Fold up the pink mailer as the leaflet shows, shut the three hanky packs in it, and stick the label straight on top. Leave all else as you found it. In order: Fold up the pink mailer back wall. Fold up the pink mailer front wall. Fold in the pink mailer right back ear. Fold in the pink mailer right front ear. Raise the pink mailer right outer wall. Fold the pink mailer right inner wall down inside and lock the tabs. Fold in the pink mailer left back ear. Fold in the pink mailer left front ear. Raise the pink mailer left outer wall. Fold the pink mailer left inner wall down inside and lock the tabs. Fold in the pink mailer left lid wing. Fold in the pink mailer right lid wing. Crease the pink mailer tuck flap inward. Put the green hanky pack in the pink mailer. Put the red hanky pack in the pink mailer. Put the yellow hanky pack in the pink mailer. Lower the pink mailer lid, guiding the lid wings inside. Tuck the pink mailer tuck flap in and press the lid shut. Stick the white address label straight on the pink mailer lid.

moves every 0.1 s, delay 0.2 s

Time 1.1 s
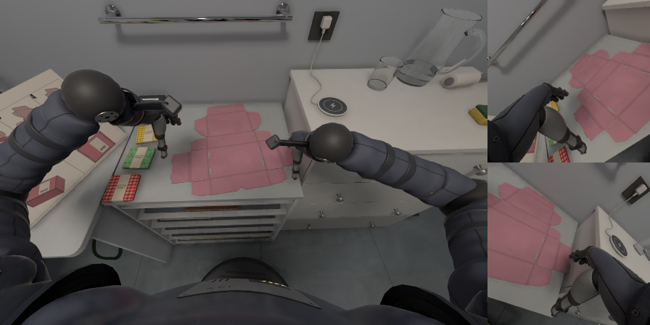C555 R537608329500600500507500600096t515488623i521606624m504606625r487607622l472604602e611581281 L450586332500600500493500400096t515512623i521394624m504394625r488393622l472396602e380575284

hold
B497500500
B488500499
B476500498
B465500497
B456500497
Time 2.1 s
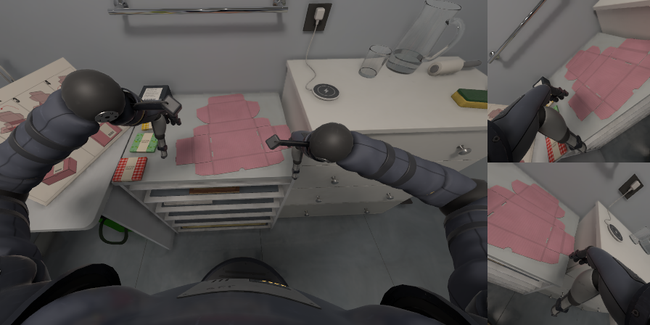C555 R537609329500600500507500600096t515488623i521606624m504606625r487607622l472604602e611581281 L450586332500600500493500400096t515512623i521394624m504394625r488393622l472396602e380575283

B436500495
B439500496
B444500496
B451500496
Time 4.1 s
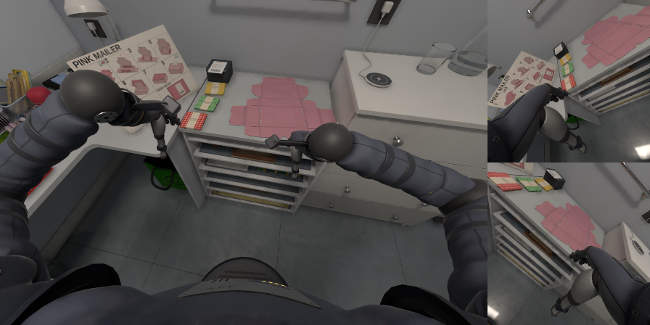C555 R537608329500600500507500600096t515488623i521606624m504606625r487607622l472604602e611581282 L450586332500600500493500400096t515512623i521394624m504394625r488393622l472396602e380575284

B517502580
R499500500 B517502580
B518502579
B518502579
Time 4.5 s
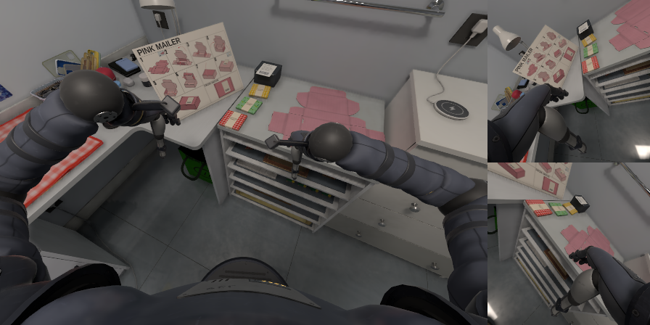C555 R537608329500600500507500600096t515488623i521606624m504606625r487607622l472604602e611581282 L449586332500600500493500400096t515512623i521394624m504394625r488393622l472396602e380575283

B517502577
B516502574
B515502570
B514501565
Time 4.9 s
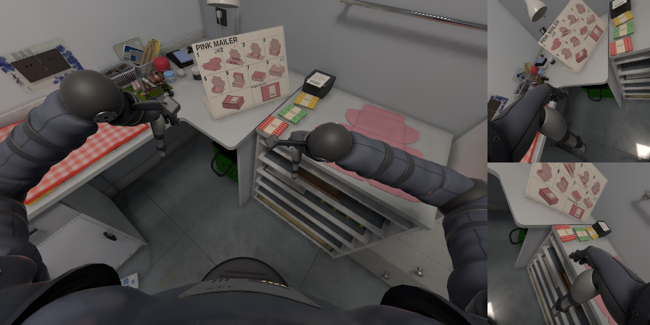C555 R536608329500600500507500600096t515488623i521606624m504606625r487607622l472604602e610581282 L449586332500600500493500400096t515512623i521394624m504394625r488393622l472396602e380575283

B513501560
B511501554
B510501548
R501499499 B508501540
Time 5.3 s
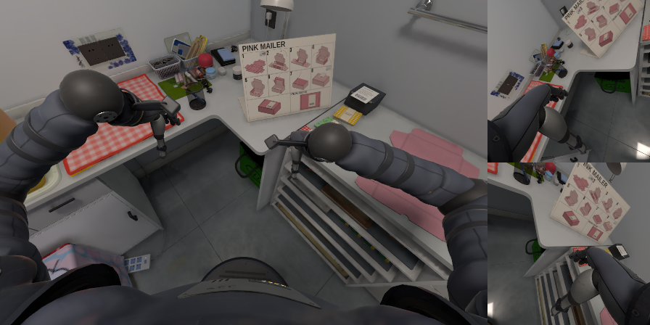C555 R536608329500600500507500600096t515488623i521606624m504606625r487607622l472604602e610581282 L450586332500600500493500400096t515512623i521394624m504394625r488393622l472396602e380575283

B507501532
L502499500 B505501523
B503501515
R502500499
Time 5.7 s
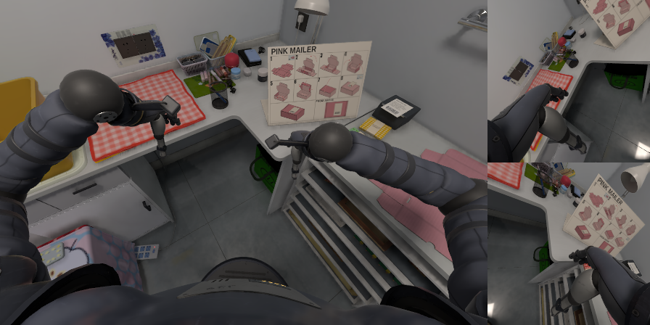C555 R537608329500600500507500600096t515488623i521606624m504606625r487607622l472604602e611581282 L450586332500600500493500400096t515512623i521394624m504394625r488393622l472396602e380575284

B501501497
B502501488
B504501478
L501501501 B507501469
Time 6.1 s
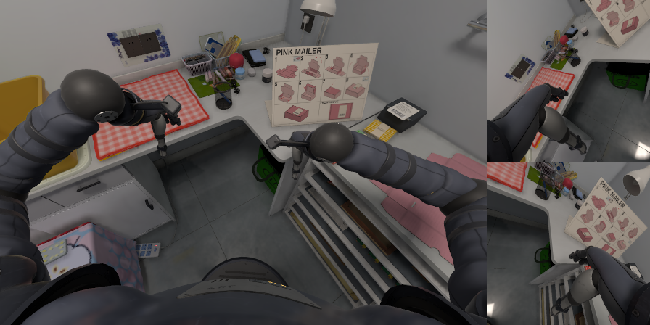C555 R537608329500600500507500600096t515488623i521606624m504606625r487607622l472604602e611581282 L450586332500600500493500400096t515512623i521394624m504394625r488393622l472396602e380575284

B509501459
L502500501 B510500450
R501500500 B512500443
B513500437
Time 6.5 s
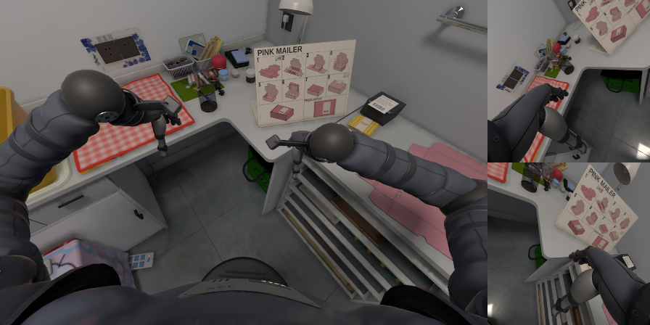C555 R537608329500600500507500600096t515488623i521606624m504606625r487607622l472604602e611581281 L450586332500600500493500400096t515512623i521394624m504394625r488393622l472396602e380575284

R501500500 B514500430
B516500424
L501500500 B517499420
B518499415
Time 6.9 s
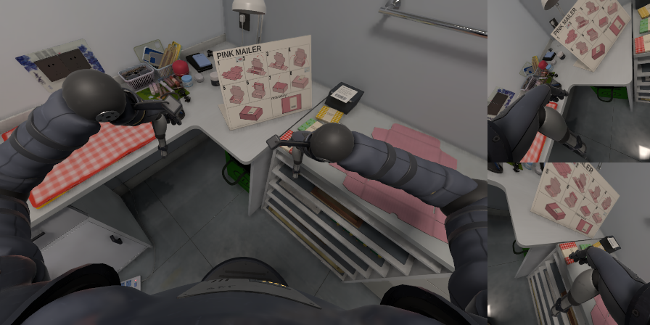C555 R537608329500600500507500600096t515488623i521606624m504606625r487607622l472604602e611581281 L450586332500600500493500400096t515512623i521394624m504394625r488393622l472396602e380575284

B518499413
R501500499 B518499412
B518499412
B518499413
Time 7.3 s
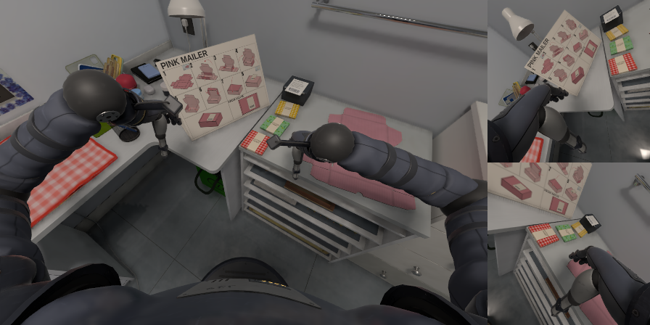C555 R537608329500600500507500600096t515488623i521606624m504606625r487607622l472604602e612581281 L450586332500600500493500400096t515512623i521394624m504394625r488393622l472396602e380575284

R500500500 B518499415
B517499418
B516499423
B515499428
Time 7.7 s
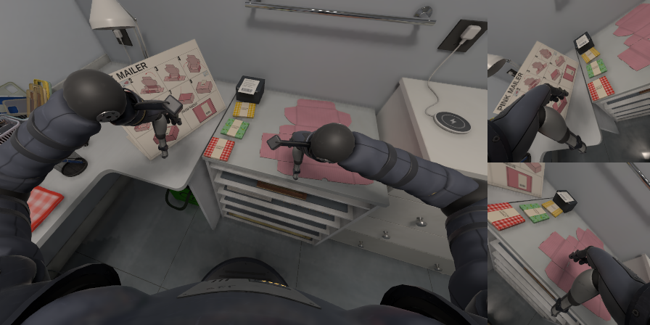C555 R538608329500600500507500600096t515488623i521606624m504606625r487607622l472604602e610580283 L450586332500600500493500400096t515512623i521394624m504394625r488393622l472396602e379575280

B514499435
R499500500 B513499442
B511499450
B509500458
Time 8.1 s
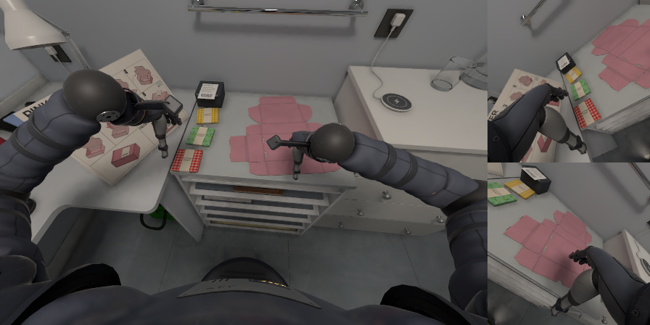C555 R537608329500600500507500600096t515488623i521606624m504606625r487607622l472604602e611581281 L450586332500600500493500400096t515512623i521394624m504394625r488393622l472396602e380575284

L499499499 B507500468
R499499499 B505500477
L499500499 B503500487
R499499500 L499500499
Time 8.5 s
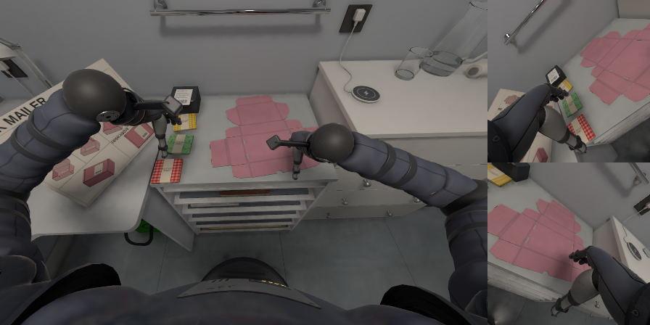C555 R537609329500600500507500600096t515488623i521606624m504606625r487607622l472604602e611581281 L450586332500600500493500400096t515512623i521394624m504394625r488393622l472396602e380575284

hold
hold
R500500500
L500500500
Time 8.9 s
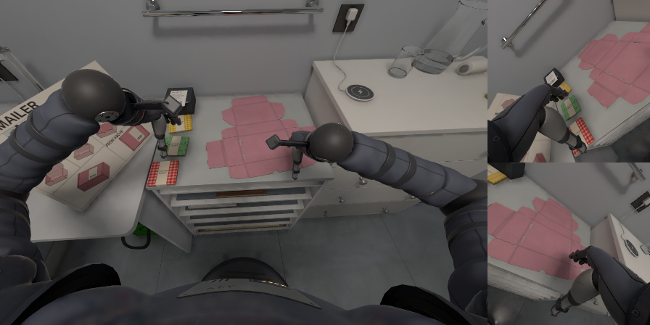C555 R537608329500600500507500600096t515488623i521606624m504606625r487607622l472604602e611581281 L450586332500600500493500400096t515512623i521394624m504394625r488393622l472396602e380575284

hold
hold
hold
Lt509495502i500496498m500499500
Lt540471500i502488494m500489498r500496499l500499500
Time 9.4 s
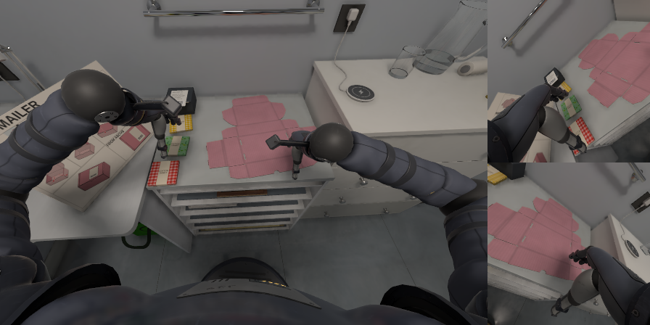C555 R537608329500600500507500600096t515488623i521606624m504606625r487607622l472604602e611581281 L450586332500600500493500400096t515512623i521394624m504394625r488393622l472396602e380575284

Lt559440485i504472483m500473493r498485494l497496497
Lt549415465i505464474m500465486r497476489l493489491
Lt507411452i504471476m500470483r496473484l490483485
Lt482438464i502486486r497482487l491486487
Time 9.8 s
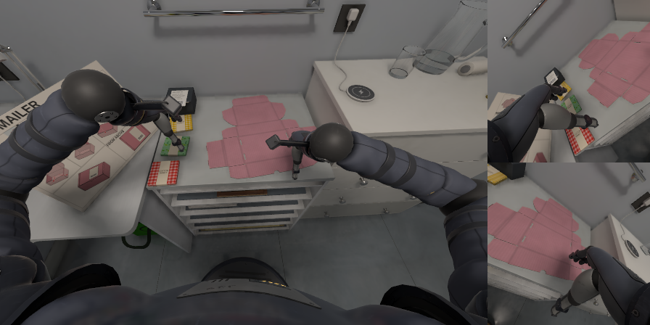C555 R537608329500600500507500600096t515488623i521606624m504606625r487607622l472604602e611581281 L450586332500600500493500400074t575459611i524371612m504368619r486379616l470394601e380575284

Li501496495m500490491r498490491
Li501497497m500494494r499493493l497496495
Lt494497498m501495496r499494493l498496496
Rt509505502i500504498m500501500 Lm501497497
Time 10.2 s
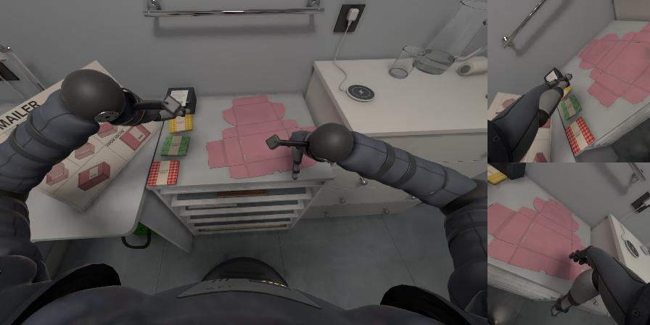C555 R537608329500600500507500600096t515488623i521606624m504606625r487607622l472604602e611581281 L450586332500600500493500400028t558398575i526359601m504349604r483359602l462382591e380575284

Rt540530500i501512494m500511498r500505499l500501499 Li500499498l499496495
Rt559560485i504528483m500526493r498515494l497504497 Lm500499498
Rt549584465i505536474m500535486r497524488l493512491 Lm500498498
Rt507588452i505529476m500530483r496526484l489518485 Lt500499500i500499499
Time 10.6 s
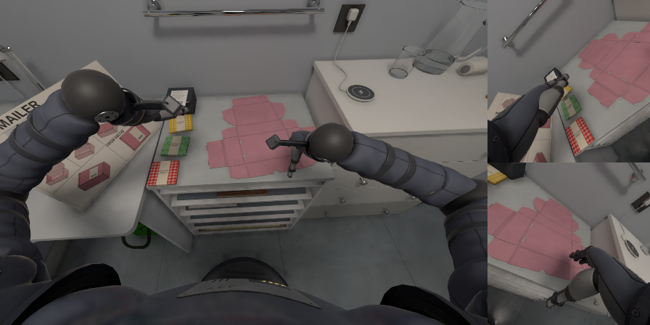C555 R537608329500600500507500600089t553513623i522615620m504618624r487612620l472604603e611581281 L450586332500600500493500400028t555396574i527359600m505349605r482355597l461380588e380575284

Rt483562464i503514486m501518487l491516485 Li500499499m500498497
Ri501504495m501512489r498510492l494510488 Li500499498m500498497
Ri500503496r499509491l498503496 Li500498497m500499498
Rt494503499i500503496m500504496l499502497 Lt501501500m500501500
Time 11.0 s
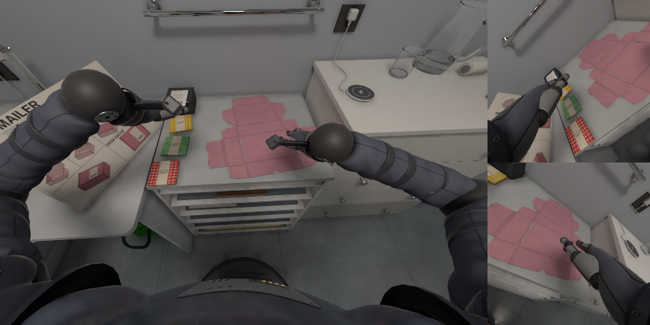C555 R537608329500600500507500600029t560602575i526640601m505651604r483639604l461621587e611581281 L450586332500600500493500400028t556396574i526359600m505346601r482355597l461380589e380575284

R498514508504496500500 L507513502502504499500
R495532519510492501500 L516531505504509499500t500500501m500501501
R494543525514489502500 L521542507504512498500
R494546526515488502500 L522544508505513498500
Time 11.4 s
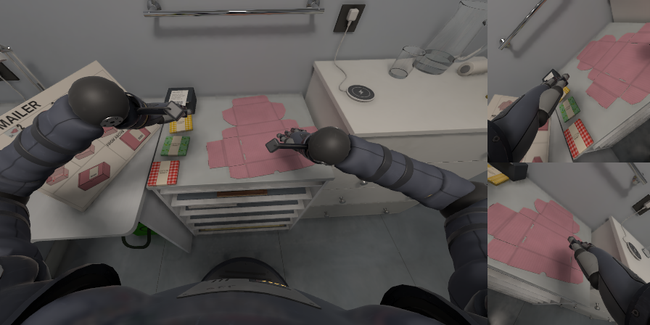C555 R536615333499600507501493600029t556603575i526641601m505653602r483645597l461621588e612583279 L453593333501600503487503401029t556396574i527357597m505347602r482355597l461380589e380578282

R494547526515489502500e502516483 L522544507506514498500
R493546526515489502500 L523543507506514498500
R493546527515488502500 L522543508505513497500
R494546526515488502500 L522544508505513497500
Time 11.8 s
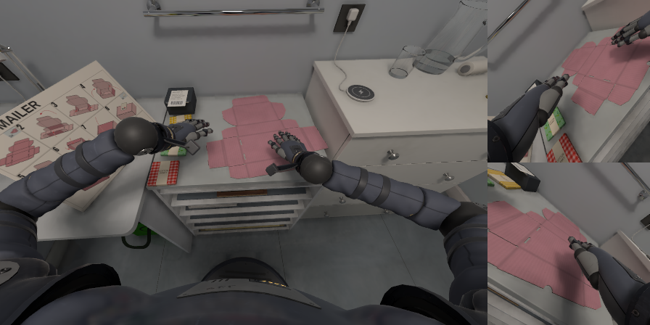C555 R533634346494596528485472595029t555603575i526641601m505653602r483645597l461621588e612591272 L463612337505599510467511406029t555396575i527357597m505347602r482355597l461380589e381587276

R496534517510492502500 L522544507505513498500
R498515506504496501500 L522544507506513498500
L522543508506513497500
R500500500501500500500 L521543508505513497500e512513500
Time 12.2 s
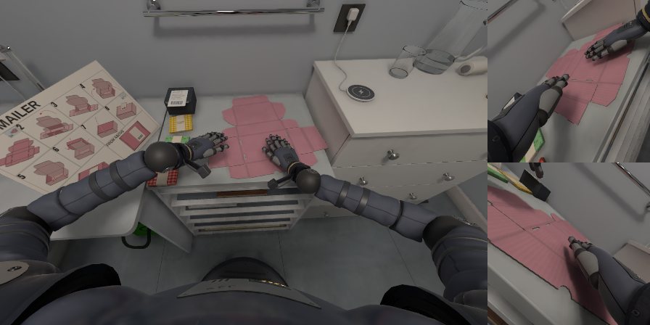C555 R531648354488591540474459587029t555603575i526641601m505653602r483645597l461621588e609598268 L473631340510598515450518416029t555396575i527357597m505347602r482355597l461380589e385595273

L515530505504509498500e509508502
L507512503
R500499500 L501502501
hold
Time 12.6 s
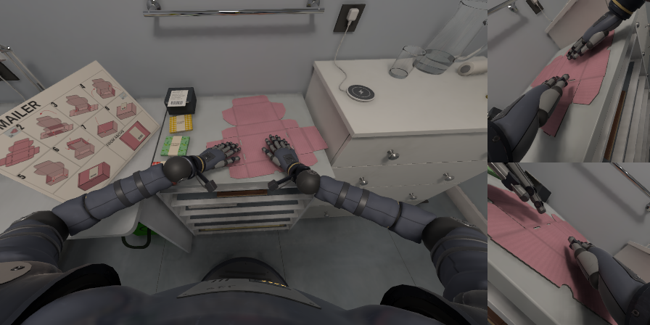C555 R531648354488591540474458587029t555603575i526641601m505653602r483645597l461621588e609598268 L480644342515597519440524424029t555396575i527357597m505347602r482355597l461380589e389599273

hold
R500506498 L500506498
R500515495 L500514495
R500517494e497506495 L500517495
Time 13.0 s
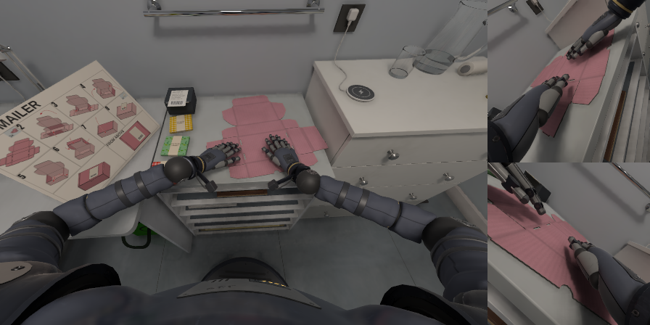C555 R531649353488591540474458587029t555603575i526641601m505653602r483645597l461621588e609598267 L480644342515597519440524424029t555396575i527357597m505347602r482355597l461380589e389599272

R500514497 L500514498
R497510492500501500500 L496509494500501500500
R492507481499503500500i501501499 L490505486500503501500r500501501
R488506474498503500500t499501500i502500499r500499501 L487503481499503501500m500501502r500501502
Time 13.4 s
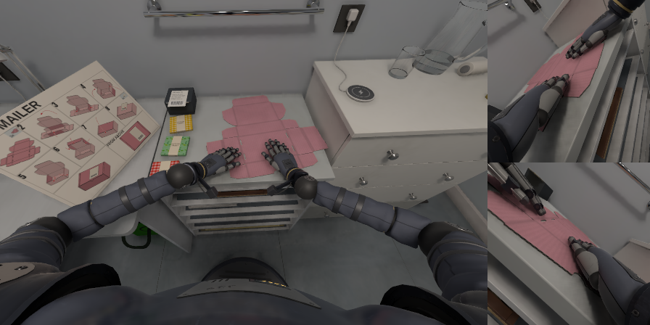C555 R531654352488590542475456586031t555604575i526644597m504654601r482646597l461622587e607601265 L479650341516597520440525424031t555396575i526356596m504345599r482355596l461380589e389601270

R487505472498503499500i502500499l499501498 L486503480498503501500
R487505473498503499500t500501500i502497502m500498502e495509492 L485503480498503501500m500503504
R487505473498503499500i502497502m500498503l500501498e494509492 L486503480499504501500
R487505473498503499500t501500500i502499499r500498502l500501497e493510491 L486503481499504501500i501502502m500505506r501502502
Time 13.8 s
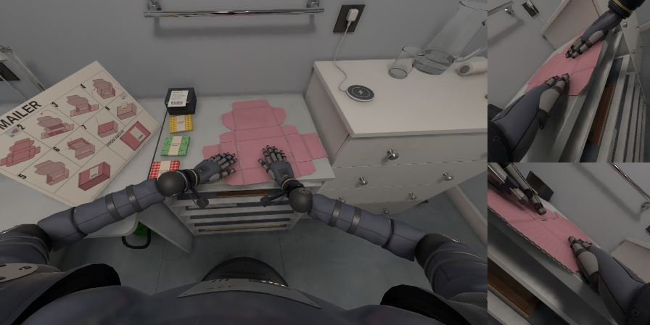C555 R525654341490590543479456587030t555604574i526644596m504655600r482646596l460622586e605606260 L473650333517597519436525428032t555396575i526355595m504344599r482354596l461380589e382597264

R487505472498503500500t499500500i502499498m500498503l500501497 L486502480498503501500i501502503m501504505r501502502
R487505473498503500500m500499501 L486503480498503501500m501504505r501502502
R487505473498503499500t497501500 L486503480498503501500
R487504473498503499500t499500500i501498500m501499501r500498503l500500499 L486503480498503501500i500503503
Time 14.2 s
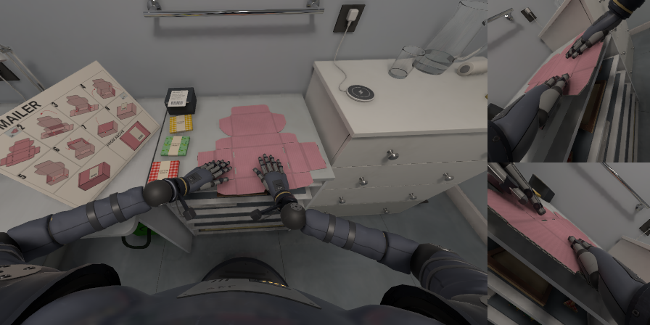C555 R520654330492590543484456588031t556604574i527644595m504655601r482646596l460623584e602610255 L468650324518597519432526431031t555396575i527356596m505345600r483355597l461380588e376591259

R487504473498503499500i501500500m501498502l500499502e490510492 L486503480498503501500i500504504r500502502
R491504481t503498501m501497503r501497504e493506496 L490503486498503501500m500504505
R496504492i500500501m501496504r501497503 Li500502501r500501502
Ri499499503m501496504 Lm500504504r500502503
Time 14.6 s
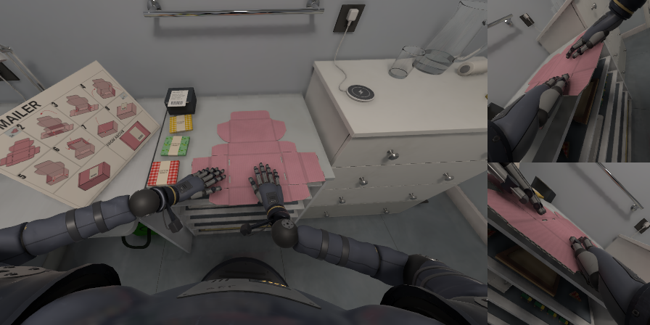C555 R515654320494590544488456589030t553605574i528644594m504655600r482646596l460623585e598614252 L463650317519596518429526434030t555396575i527357597m504345601r482356597l461380588e371584254

Rm501496505r500497503 L499504499r500501502
Ri499499503m501496505r500497504 L499503499r500501501
Ri499499502 L497493499i500500501m501506506r500502502
Rm501495505 L495479499r500503503
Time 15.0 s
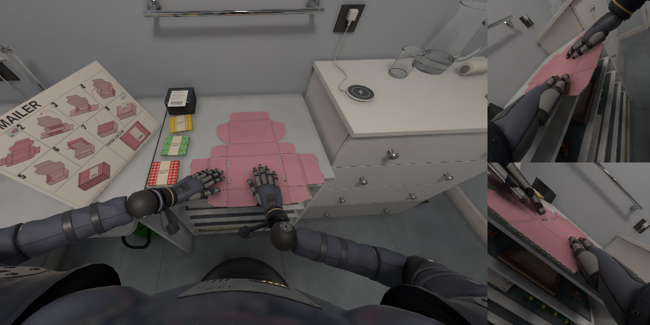C555 R515654320494590544488456589030t554604574i528644595m504654601r482645597l460622585e598614251 L463650317519596518429526434030t555396575i527357597m504345600r482355598l461379588e371584254

Ri499499502r501497503 L493479513499501501500r500500499
Rr501498502 L490490531500504500500m500498498r500498498
Rt502499500i498499502l500501500 L488498542501505499500i500500499m499496496
Rt502499500m501495505r500497503l500500501 L487500544502505499500
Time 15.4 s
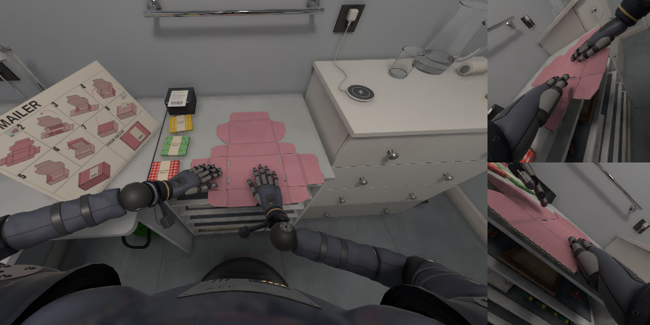C555 R515654320494590544488456589030t555604574i527644596m504654601r482645597l460622585e598614251 L460643323519597516427525436027t555396575i527357598m505351606r482356599l461379588e369577259

Rt503499500i499497503l501500500 L488500540501505499500i500499499
R500505498i499496504m501495506l500500499 L489499537501504499500m500499499
R500506499498500500500t503499500m501494506l500500499 L488499537502504500500e507495520
R500509501503500500500t501500500i499499500m501495506r501497503 L488500540502505500500e510508515
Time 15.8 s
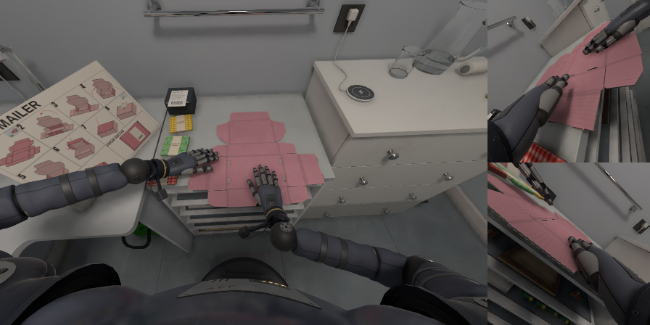C555 R515654320494589544488455589030t557603574i526644597m504653602r482645597l461622587e598614251 L455643340521596517423527442030t555396575i527356596m504347602r482355598l461379588e371572271

R500511502507500501500i500499501m501496505 L488499542501505499500
R500511503507500501500t499500501m501496505 L488499542501505498500
R500510504508500500500t498500501i501500500m501497503r501499502l500502497 L488502538502505498500
R501510506511500500500i501501499 L488512524
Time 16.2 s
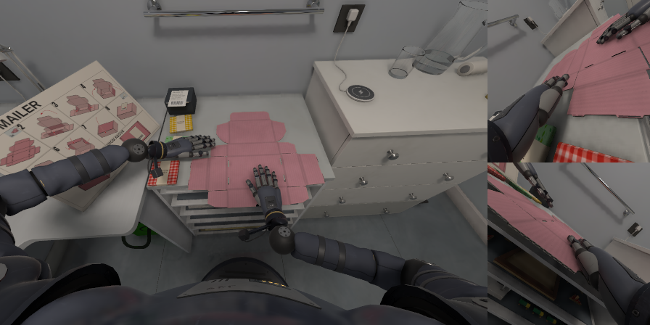C555 R515655322492584554489446583029t558603573i526643597m504652604r482643599l460622587e597616249 L449643358524596517420529448030t555396575i527356597m504347602r482355598l461379588e377577278

R501510507513500500500t497500502l500502497 L492518512502501499500
R500509508514500500500m501498502r500499501l499502497 L509514511503500497500
R500508507512500500500l499502496 L524508513502500496500
R501507505506499499500t498500502m501499502l499502496 L530505514502500497500
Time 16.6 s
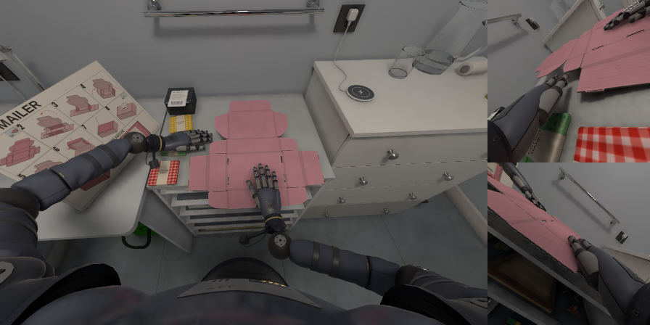C555 R515656325492571570490430570029t556604574i527644596m504652604r482644599l460622586e595618247 L448648366528594519419534452030t555396575i527356597m504347602r482355598l461379588e383585281

R501506503501500499500m501499501r501499500l500503495 L529504514502500498500e516507514
Rl500503494 L528503513502500498500
Rt499499502m501497503r501499501l500504494 L527503513502499497500
Rt498500502m501498502l500501498 L528504513502500497500
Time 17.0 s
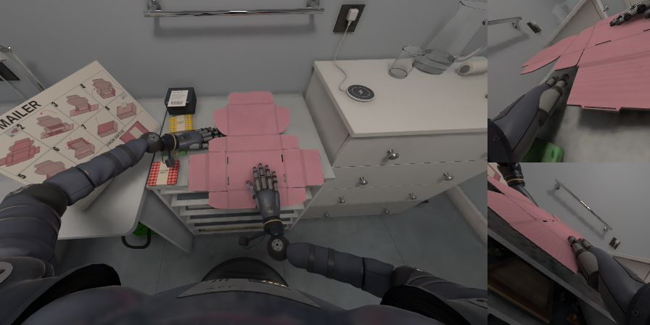C555 R514656326491566575490425565030t556604574i527644596m504653602r482644597l460623585e594618247 L461649372532592522421538453030t555396575i527356597m504347602r482355598l461379588e391589287

L527504513502500497500
Rr501499502 L527503513502500497500
R502505501496500499500t499499502m502498502l499500500 L524503511502500498500
R502505498489500498500t499499502l500500499 L514502506501500499500
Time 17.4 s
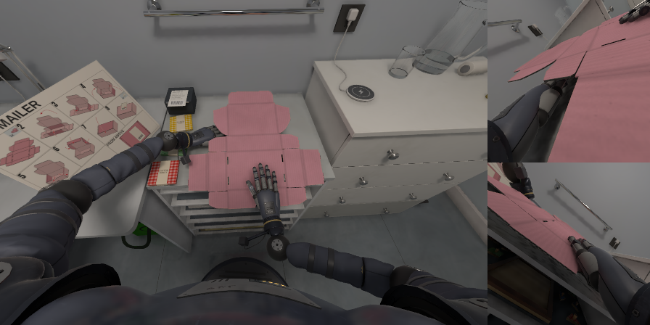C555 R514656326491566574490425566030t556604574i527644596m504653602r482645597l460623586e594618247 L475651378536590524423544454030t555396575i527356597m504347602r482355598l461379588e400595291

R502505495483500498500t498500502r501500500e507495502 L504501502
R502507493480500498500e507494505
R502509493480500497500 L500500501499500499500
R503514493479500497500t499499502i500499502r500499501 L502498502497502497500
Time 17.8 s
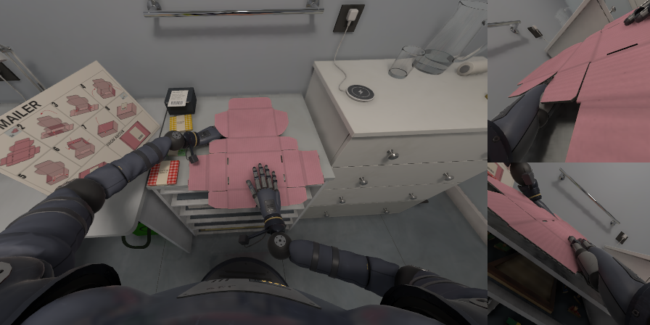C555 R514656323492579561489438578031t556604574i527645595m504654601r483646596l460623585e596617247 L477651379537590525423544454030t555396575i527356597m504347602r482355598l461379588e403596292

R503517492478500497500l499500499 L504494503495505495500
R503518493478499497500t498499503r500497504l499499499 L506489505492507492500t500500499
R503519494480499497500i500496504m501495507r500495506l499498501 L507482507490509492500
R503521496484499497500t499498505i500496505m502494508r501494507l499498500 L507470510491510496500e511480523
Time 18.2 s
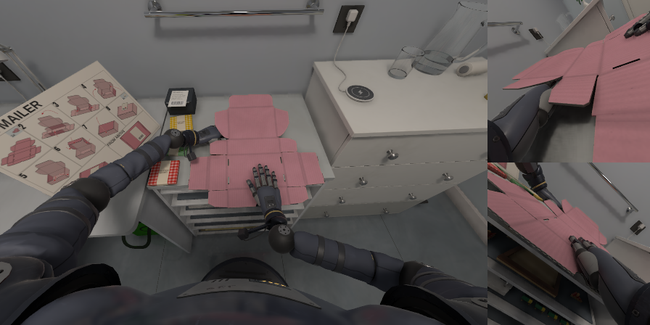C555 R515655320494590543488456589033t555605573i527648592m504658596r482649592l460625582e597616250 L478649379545588516424547456030t555396575i527356597m504347602r482355598l461379588e407597295

R503522497i500495506m502493509r501494507l500499500 L505463509493510501500t502500499e503473522
Rt500497505m502490512r501493508l500500499 L502462499496508504500t503500499e489473513
Ri501494507m503489513r501492509l500499499 L499465487498507507500e477476502
Ri501494507m503488513l500498500 L498469476499505509500t500499499l500498497e469477495
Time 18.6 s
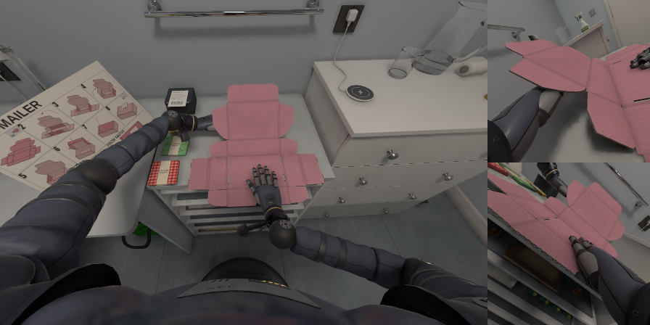C555 R514654320493592539488460591033t555605573i526647592m503658596r482649592l459625581e597615251 L480634380547588501418544463030t555396575i527356597m504347602r482355598l461379588e408587303

Rt500497505i501493507m503487514r502490511l500498501 L498477469500505510500t501500499e468478491
Rt500497505i501493507m503487514r502489512l500498502 L498489465501505510500e471481488
Rt500497505i501492507r502489512l500498503 L499499464501504510500
Rt500497505m503487514r502489512l500498503 L500509465501504509500l499498497
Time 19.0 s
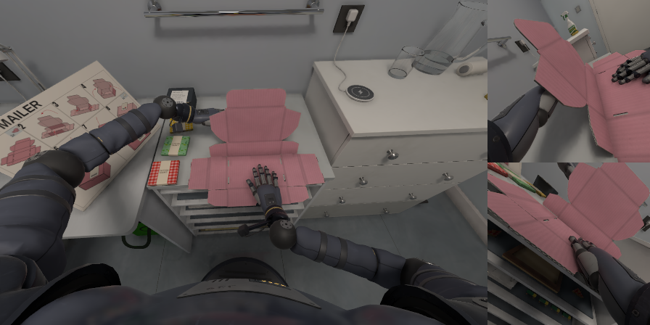C555 R514654320493591540488459591032t555604574i527646593m504657598r482648593l459624581e597615251 L479624367533594499410531469029t554395574i527356597m504347602r482355598l461379588e395577299

Ri501494505m503486515r502489512l500499503 L500515470501504509500
Ri501495504m503485515r501490511l501498503 L499521478500504508500t503501501
Rt501496505i501494506m503484516l501498503 L499525485499503507500
Rr501489512l501498503 L500527491499503506500t503502502
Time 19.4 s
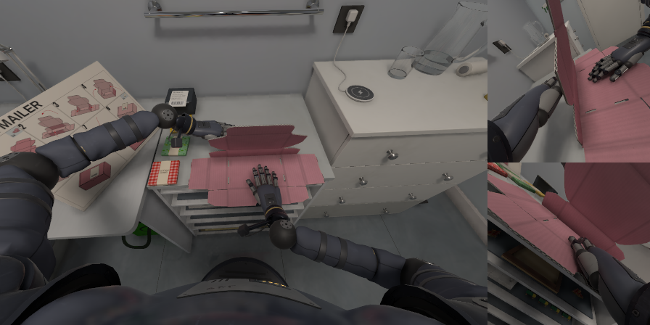C555 R514654320493591540488459591032t556604574i527645593m504656598r482647594l460624583e597615251 L478629353520598499405520474028t554395573i527356597m504347602r482355598l461379588e389575296

Rt500496505i501493507m503483516l500498504 L500521493499504507500t503502502
Rt500497505m503483517r501488513 L498507491495505509500t502502502e504491508
Rt499497505i500493508m502483517r501487513 L497495490494504510500t503502502
Rt501497505i500493508m502483517r501487513l500497503 L498495495496502507500t503502501
